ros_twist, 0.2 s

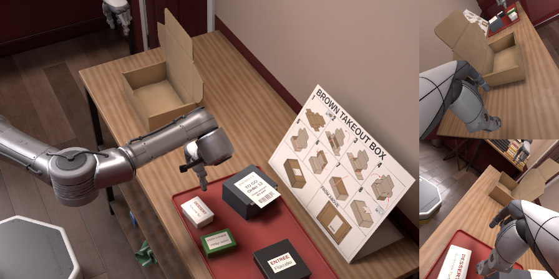R 605 -482 136, 1 0 -100, 8 100 0, 52, tips 11 4 134, 16 97 135, 6 47 81, -11 44 71. L 657 256 165, 2 -5 -100, -40 92 -6, 38, tips 12 -13 134, 16 -88 136, 6 -47 80, -11 -44 71. Base. Camera 162 -1462 1333, 32 64 -70, 89 -45 -1

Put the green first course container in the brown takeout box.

right_twist: {linear: {x: -0.016, y: -0.087, z: -0.006}, angular: {x: -0.02, y: -0.23, z: 0.00}}
right_gripper: {position: 0.052}
right_thumb: {thumb_x: 0.000, thumb_y: 0.000, thumb_z: 0.000}
right_index: {index_x: 0.000, index_y: 0.000, index_z: 0.000}
right_middle: {middle_x: 0.000, middle_y: 0.000, middle_z: 0.000}
right_ring: {ring_x: 0.000, ring_y: 0.000, ring_z: 0.000}
left_twist: {linear: {x: 0.000, y: -0.002, z: 0.000}, angular: {x: 0.00, y: 0.00, z: 0.00}}
left_gripper: {position: 0.038}
left_thumb: {thumb_x: 0.000, thumb_y: 0.000, thumb_z: 0.000}
left_index: {index_x: 0.000, index_y: 0.000, index_z: 0.000}
left_middle: {middle_x: 0.000, middle_y: 0.000, middle_z: 0.000}
left_ring: {ring_x: 0.000, ring_y: 0.000, ring_z: 0.000}
cmd_vel: {linear: {x: 0.000, y: 0.000}, angular: {z: 0.00}}
